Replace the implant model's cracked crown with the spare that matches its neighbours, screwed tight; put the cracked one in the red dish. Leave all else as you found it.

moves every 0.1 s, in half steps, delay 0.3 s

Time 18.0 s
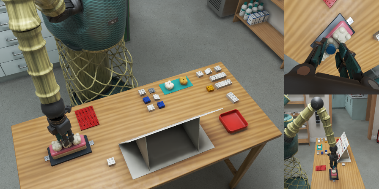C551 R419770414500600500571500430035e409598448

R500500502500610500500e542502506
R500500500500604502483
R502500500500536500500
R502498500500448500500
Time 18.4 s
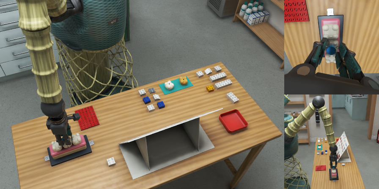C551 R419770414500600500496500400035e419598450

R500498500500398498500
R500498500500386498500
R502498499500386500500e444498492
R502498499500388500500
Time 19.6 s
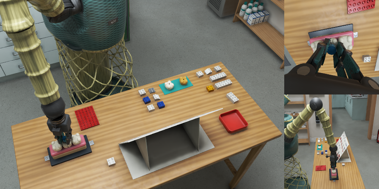C551 R418771415499600500600501502022e402598448

R502498500500388498500
R502498500500388498500e401530494
R502498500500388498500
R502498499500386498500
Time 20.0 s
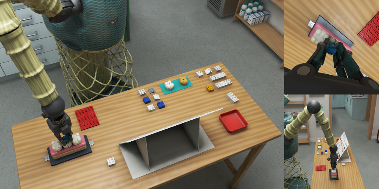C551 R418770415499600500565500576022e388601446

R502498499500386498500e398548495
R502498499500388498500
R502498500502388499500e416548500
R502498499502388499500
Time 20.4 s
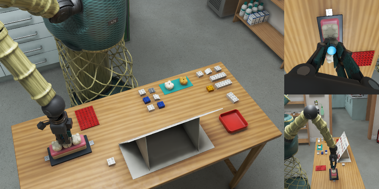C551 R418770415499600500477500597022e365610445

R502500500500390498500e438544501
R502500499500392498500
R502500500500394498500e452536501
R502498500500394498512e454534503
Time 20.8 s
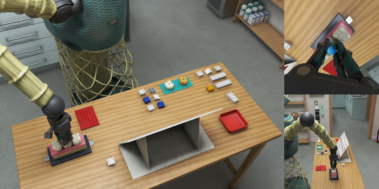C551 R418770415499600500418499558022e353617445

R502498500500448500500
R502500500500534500500e506494500
R502500500500588500500
R501498502498604500500e535470500
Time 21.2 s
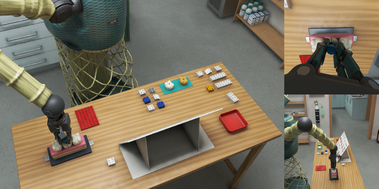C551 R418770415500600500401500487030e343624445

R500498502498606500500
R500500502500610500500e547466501
R502500500500610500500
R502498500500612500500e562460501
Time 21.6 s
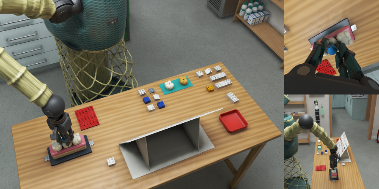C551 R418770415500600500417500556034e350618445

R502496500500612500500
R500498502500610500500e574462502
R502500500500610500500
R502500500500612500500e585466507
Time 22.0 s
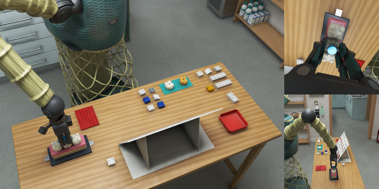C551 R419770415500600500475500597034e360612445

R500498500500612502500
R500498502500610502500e581474508
R500498500500610500500
R500500500500612500500
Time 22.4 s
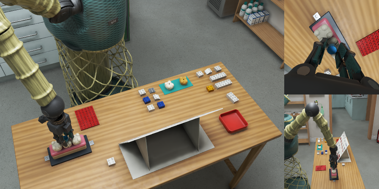C551 R419771414500600500555499583034e378604446

R500498500500610500500
R501498502498608501500
R501498502500610502500
R502500500500610500500
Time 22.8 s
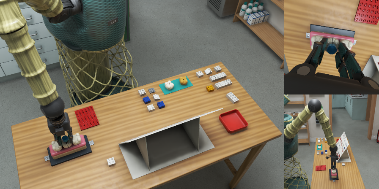C551 R419770414500600500600500505034e398599447

R500500500500610500500e538498503
R500500500500610500500
R500498500498612500500
R501498502498610500500
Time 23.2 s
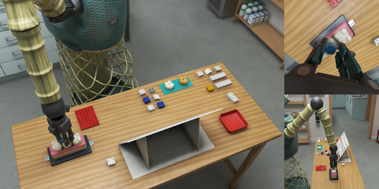C551 R419770414500600500578500438034e408598449

R501498502500610500500
R500500502500608500500
R500500500500610502500e546504505
R500500500500610500500
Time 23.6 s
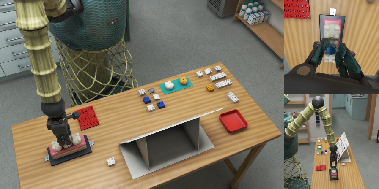C551 R419770414500600500506500400034e417597450

R502498500500588500500
R500500500500544500500
R500500500
R500500500500500500500
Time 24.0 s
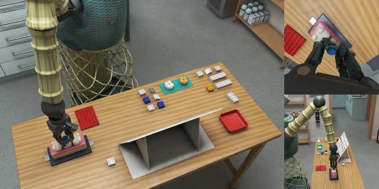C551 R419770414500600500427500432034e429598451

hold
R501498502500478500484
R501498502500436500500
R498498500500402500500
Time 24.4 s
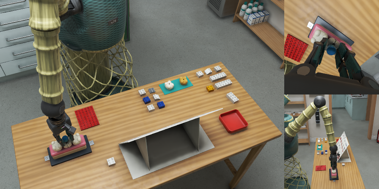C551 R419770414500600500423500436034e430599451

R500500502500390500500
R500500500500388500500
R500500500500388498500
R500500500500388498500
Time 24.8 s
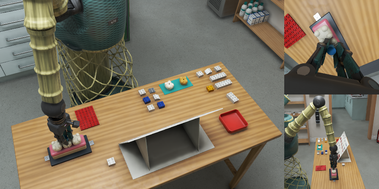C551 R419770415500600500476500403023e422598450

R500500498500390500500
R500500498500390500500
R500500498500390500500e446504493
R500500498500388500500
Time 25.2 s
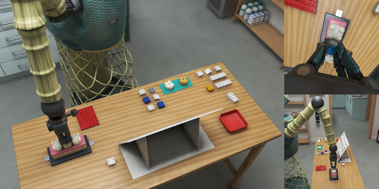C551 R419770415500600500547500412023e414597449

R500500498500388498500
R502500499500390498500
R502500499500390500500
R502500499500388500500e426514492
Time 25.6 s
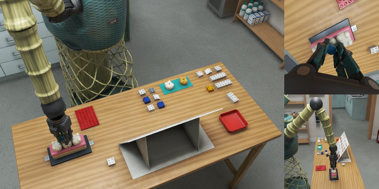C551 R418770415500600500597500475023e405598448

R502500499500390498500
R502500499500388498500
R502500499500388498500
R502500499500388498500
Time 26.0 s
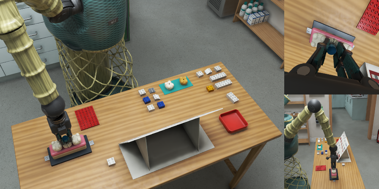C551 R418770415499600500584501554023e392600447

R502500499500390498500e400544496
R502500499500388498500
R502500499500390498500e414546497
R504500499500390498500
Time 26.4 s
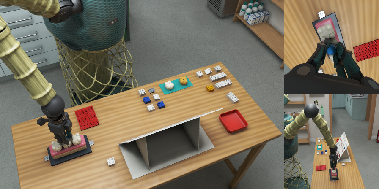C551 R418770415499600500515500599023e373605446

R502500500500392498500e435544498
R502500500500394498500e440542500
R502500500500396500500e449540500
R502500500500396500500
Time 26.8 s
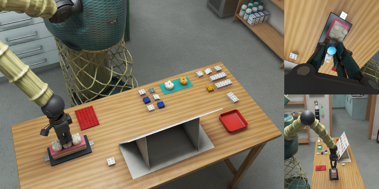C551 R418770415500600500438500578023e356614445

R502500500502394500500e459536500
R502500500502414500512
R502500500500492498500e494506500
R502500500500568498500e516484500
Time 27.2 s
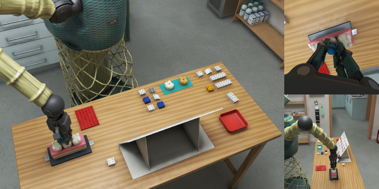C551 R418770415500600500401500511023e345622445

R501498502500600500500e531472499
R501498502500606500500e539468499
R500500502500606500500e543466500
R500500500500606500500e547466501
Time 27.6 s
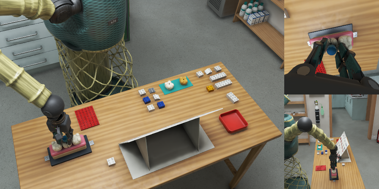C551 R419770414500600500402500519035e343624445

R502498500500608502500e556464499
R501498502500610502500
R501498502500612500500e569458503
R500498502500612500500
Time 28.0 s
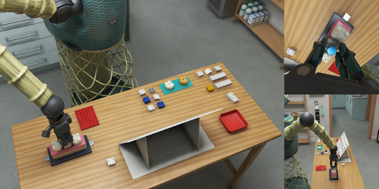C551 R418770414500600500454500589035e356615445

R500498500500612500500e580462503
R502498500500612500500
R502500500500610500500e585470507
R500500500500610502500e583476506
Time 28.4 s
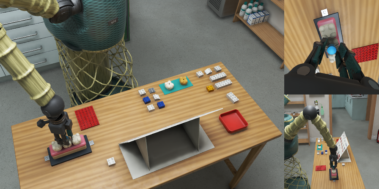C551 R418770415500600500525500597035e368608445

R500498500500610502500
R502498500500610500500
R500498502500610500500
R500500502500610500500
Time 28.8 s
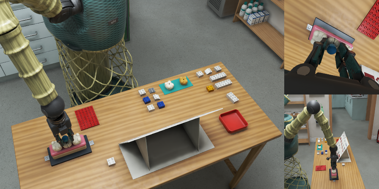C551 R419770414500600500589500546035e386601446

R500500500500610500500
R500498500500610502500e550496506
R502498500500612502500
R502498500498610500500
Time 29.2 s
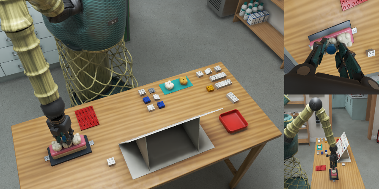C551 R419770415500600500594500466035e401598448

R500500500498610500500
R500500502500610500500
R501500502500610500500
R502498500500604500483e540502506
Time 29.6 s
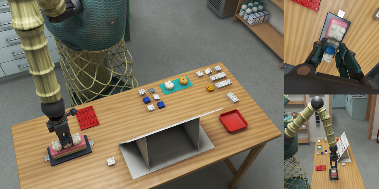C551 R419770414500600500537500407035e412597449

R500498500500534500500
R500500500500446500500
R500500500500400500500
R498500500500388500500
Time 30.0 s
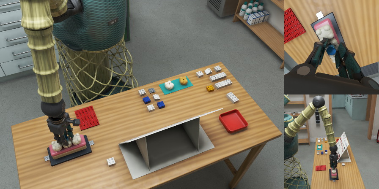C551 R419770414500600500463500407025e422598451

R500500500500386500500
R500500498500386500500e444502492
R500500498500388498500
R500500498500386498500
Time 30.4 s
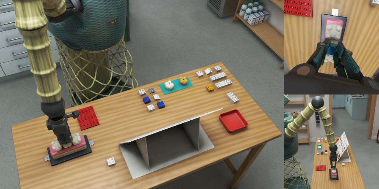C551 R419770415500600500533500406023e416597450

R500500498500386498500
R502500499500386500500
R502500499500386498500
R502500499500386498500
